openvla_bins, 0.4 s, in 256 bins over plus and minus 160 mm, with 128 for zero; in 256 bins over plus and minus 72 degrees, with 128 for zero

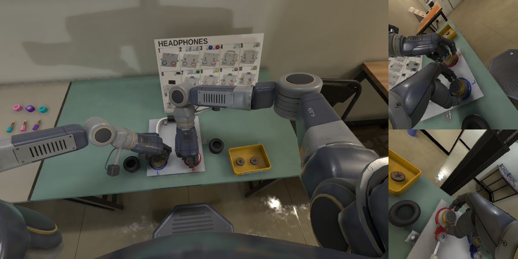R -8 94 647, 0 50 86, 10 86 -50, 45, tips 15 17 124, 24 77 126, 6 77 125, -10 40 65, -22 40 59. L -140 104 643, -1 50 87, -99 14 -9, 46, tips 15 -16 124, 24 -77 125, 7 -78 125, -10 -40 66, -21 -39 59. Base. Head -5 60. Camera 1456, 0 -50 -87

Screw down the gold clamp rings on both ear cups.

128 129 129 128 102 82 121 128 128 128 128 128 128 128 128 128 128 128 128 128 128 128 129 130 129 127 103 83 122 128 128 128 128 128 128 128 128 128 128 128 128 128 128 128 128 128 128 128 128
